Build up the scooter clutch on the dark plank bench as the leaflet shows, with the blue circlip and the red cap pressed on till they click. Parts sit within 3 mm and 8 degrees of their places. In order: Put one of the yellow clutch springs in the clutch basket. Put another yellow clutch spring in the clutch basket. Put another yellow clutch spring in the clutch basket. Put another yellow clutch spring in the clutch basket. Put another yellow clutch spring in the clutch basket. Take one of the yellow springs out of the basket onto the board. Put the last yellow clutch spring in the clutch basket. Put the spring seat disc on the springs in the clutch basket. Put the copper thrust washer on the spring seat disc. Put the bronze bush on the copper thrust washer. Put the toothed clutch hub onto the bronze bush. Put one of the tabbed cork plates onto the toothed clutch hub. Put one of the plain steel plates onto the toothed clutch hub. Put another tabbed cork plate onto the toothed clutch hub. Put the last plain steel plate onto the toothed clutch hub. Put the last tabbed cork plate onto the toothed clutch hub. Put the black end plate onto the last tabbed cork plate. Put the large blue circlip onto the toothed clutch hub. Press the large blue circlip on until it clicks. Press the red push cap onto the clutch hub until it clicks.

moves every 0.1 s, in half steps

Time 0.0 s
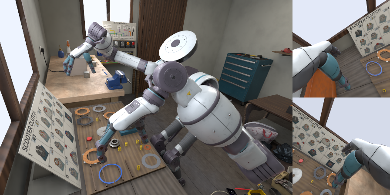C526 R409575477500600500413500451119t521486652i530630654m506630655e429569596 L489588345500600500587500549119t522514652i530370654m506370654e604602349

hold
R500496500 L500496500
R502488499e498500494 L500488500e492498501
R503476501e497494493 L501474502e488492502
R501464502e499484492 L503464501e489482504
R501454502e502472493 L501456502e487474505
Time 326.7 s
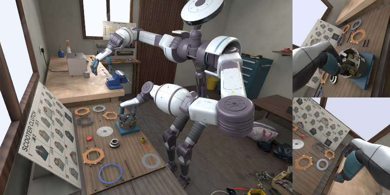C526 R427590531500600500415500447086t522505653i530611655m506612654e481531657 L478639451486596475597508478000t522455653i524429655m509446592e584570369

L506502500
L506502500
Li500501500
hold
hold
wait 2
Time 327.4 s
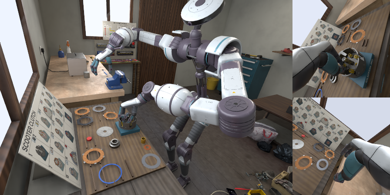C526 R427590531500600500415500447086t522505653i530611655m506612654e481531657 L479639451486596475597508478000t522455653i524429655m509446592e585570369

L499500498
L501498497
L500496500500490500500
L499494503500478500500i500500499
L500496504500468500500i500499500
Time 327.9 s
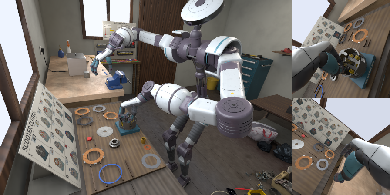C526 R428590531500600500415500447086t522505653i530611655m506612654e481531657 L480638451488596475598508484000t522455653i524430655m509446592e583571370

L499498503500464500500i500499500e463520520
L499500503498462501500
L497500503498464501500
L499504503498478501500
L497504499
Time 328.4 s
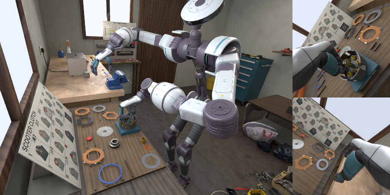C526 R427590531500600500415500447086t522505653i530611655m506612654e481530657 L480638451496596473599508513000t522455653i524429655m509446592e575577375

L499504498
hold
L500502500
L500502500
hold
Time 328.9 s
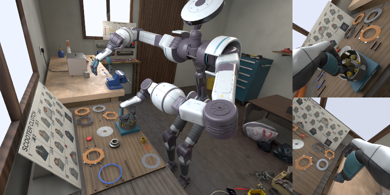C526 R427590531500600500415500447086t522505653i530611655m506612654e481530657 L480639451496596472599508513000t522455653i524429655m509446592e575577375

hold
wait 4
L499500498500498500500
hold
L498502501
hold
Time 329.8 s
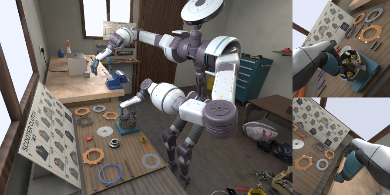C526 R427590531500600500415500447086t522505653i530611655m506612654e481530657 L479639451496596472599508514000t522455653i524429655m509446592e575577375

hold
L500502500
hold
hold
hold
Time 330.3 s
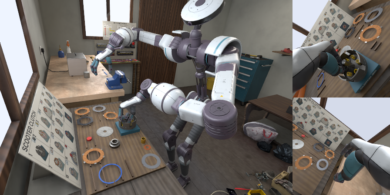C526 R427590531500600500415500447086t522505653i530611655m506612654e481530657 L479639451496596472599508514000t522455653i524429655m509446592e575578375

L500502500
hold
hold
L500500500
hold
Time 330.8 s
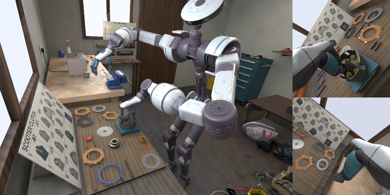C526 R427590531500600500415500447086t522505653i530611655m506612654e481530657 L479639451496596472599508514000t522455653i524429655m509446592e575578375

hold
hold
hold
hold
L500500500501500497500
L502502499
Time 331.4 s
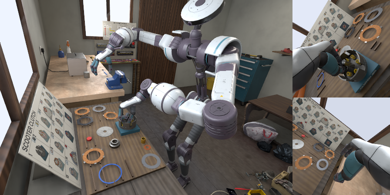C526 R427590531500600500415500447086t522505653i530611655m506612654e481530657 L479639451497596472599507514000t522455653i524429655m509446592e575578375

L503502501
L503502503500502500500
hold
L501502504
L501502504
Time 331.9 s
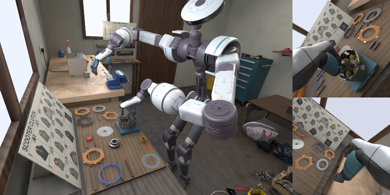C526 R428590531500600500415500447086t522505653i530611655m506612654e481530657 L480640452496596472599507513000t522455653i524429655m509446592e575578375

L502502506
L503502503
L503502503
hold
hold
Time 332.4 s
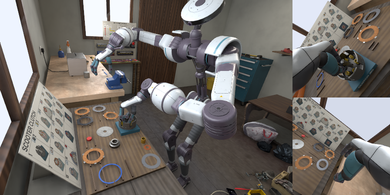C526 R428590531500600500415500447086t522505653i530611655m506612654e481530657 L481639453496596472599507513000t522455653i524429655m509446592e575578375

L500502500
hold
hold
hold
L497502499
L497502497
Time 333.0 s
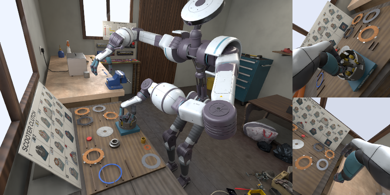C526 R428590531500600500415500447086t522505653i530611655m506612654e481530657 L481639453497596472599507513000t522455653i524429655m509446592e575578375

Li500499500
L498502494
L498502494
L498502494
hold
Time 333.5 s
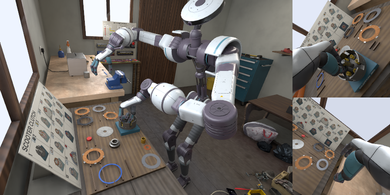C526 R428590531500600500415500447086t522505653i530611655m506612654e481530657 L480640452497596473599507513000t522455653i524429655m509446592e575578375

L499502496
hold
hold
L500500500
Li499500500
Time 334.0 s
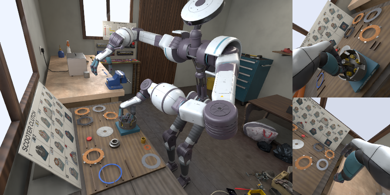C526 R428590531500600500415500447086t522505653i530611655m506612654e481530657 L480640451497596473599507513000t522455653i524429655m509446592e575578375

hold
hold
L499502503
Li500501500
L497500503498498501500
L497500503
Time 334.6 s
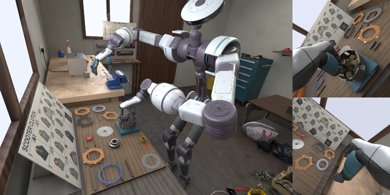C526 R428590531500600500415500447086t522505653i530611655m506612654e481530657 L479639452497596472599508514000t522455653i524430655m509446592e575578375

L498502505500500500500
L500502504
Li500499500
L499502503
hold
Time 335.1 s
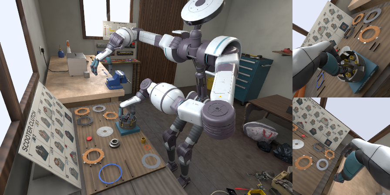C526 R428590531500600500415500447086t522505653i530611655m506612654e481530657 L479639452496596472599508514000t522455653i524430655m509446592e574578376

hold
Li499498501
hold
hold
hold
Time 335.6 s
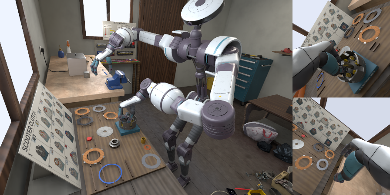C526 R428590531500600500415500447086t522505653i530611655m506612654e481530657 L479639453496596472599508514000t522455653i524429655m509446592e574578376

L500500500
hold
L498496501
L500494500500502500500
L499492498500514500500
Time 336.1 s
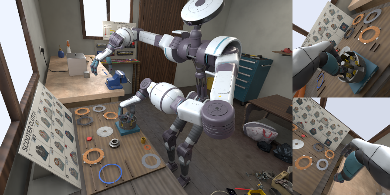C526 R427590531500600500415500447086t522505653i530611655m506612654e481530657 L479639453496596472599508513000t522455653i524428656m509446592e574578376

L500492496500526500500i500501499e526474479
L499496492500532500500e534468477
L497498493502532499500e535472478
L498502494502526499500e528482483
L497502497502516499500
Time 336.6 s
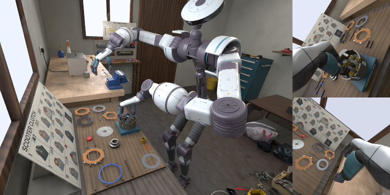C526 R428590531500600500415500447086t522505653i530611655m506612654e481530657 L478638452490596473599507489000t522455653i524429655m509446592e580572371

L497502499
hold
hold
hold
L504498499501486502500
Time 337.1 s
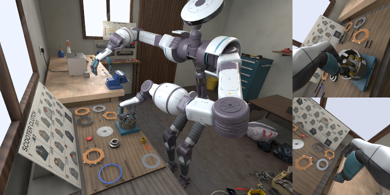C526 R427590531500600500415500447086t522505653i530611655m506612654e481531657 L478638451489596474599507486000t522455653i524429655m509446592e581572371

L506498498501470502500
L506500500500462500500
L504500499498464501500e465520522
L504502499498476501500
hold
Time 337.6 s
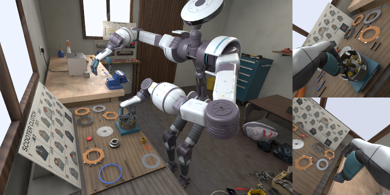C526 R427590531500600500415500447086t522505653i530611655m506612654e481530657 L480638451495596473599508511000t522455653i524429655m509446592e576577374

hold
hold
hold
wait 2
L499502498
L497502499
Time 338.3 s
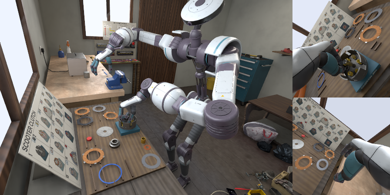C526 R427590531500600500415500447086t522505653i530611655m506612654e481531657 L480638451496596472599508513000t522455653i524429655m509446592e576577375

hold
L500502500
L500504500
hold
L500502500
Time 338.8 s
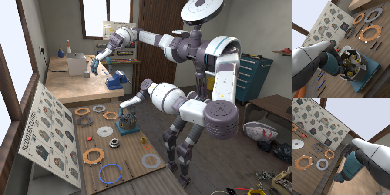C526 R427590531500600500415500447086t522505653i530611655m506612654e481531657 L480639451496596472599508513000t522455653i524429655m509446592e576577375

hold
L500502500
L500502500
hold
L500502500i500500501
hold
L500504500
L500500500
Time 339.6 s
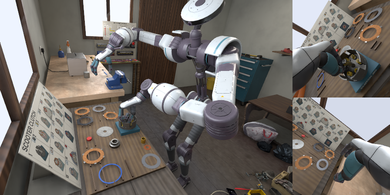C526 R427590531500600500415500447086t522505653i530611655m506612654e481530657 L480639451496596472599508513000t522455653i524429655m509446592e576578375

Li500499500
hold
hold
hold
hold
Li500500499
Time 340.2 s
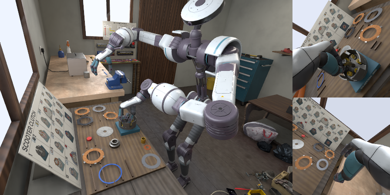C526 R427590531500600500415500447086t522505653i530611655m506612654e481531657 L480639451496596472599508513000t522455653i524429655m509446592e576578375

hold
L500502500499498498500
Li500499501
L499502503i500500501
Li500499501
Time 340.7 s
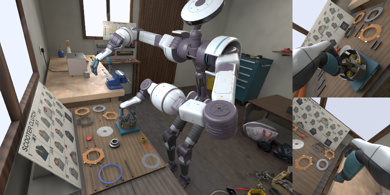C526 R427590531500600500415500447086t522505653i530611655m506612654e481530657 L480639451497596472599507514000t522455653i524429655m509446592e575578375

L500502504
L500500504
L500500504
L500500504
L500502504
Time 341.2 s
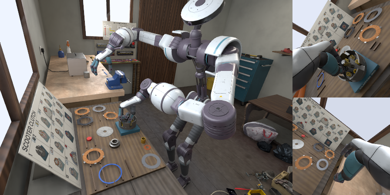C526 R427590531500600500415500447086t522505653i530611655m506612654e481531657 L479639452497596472599507514000t522455653i524429655m509446592e574578376

hold
L501502502
hold
hold
Li500500499
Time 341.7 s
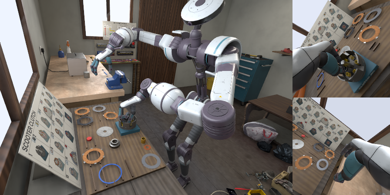C526 R428590531500600500415500447086t522505653i530611655m506612654e481531657 L480639452497596472599507514000t522455653i524429655m509446592e574579376

Li499500499
hold
hold
hold
L499500498
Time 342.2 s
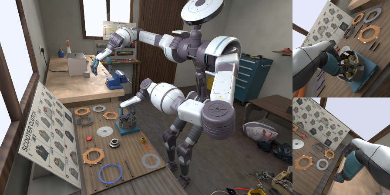C526 R428590531500600500415500447086t522505653i530611655m506612654e481531657 L480639452497596472599507514000t522455653i524429654m509446592e574579376

L499498498
L499494498
L501492497500502500500
L500492496500514500500i500500501
L500494494500526500500
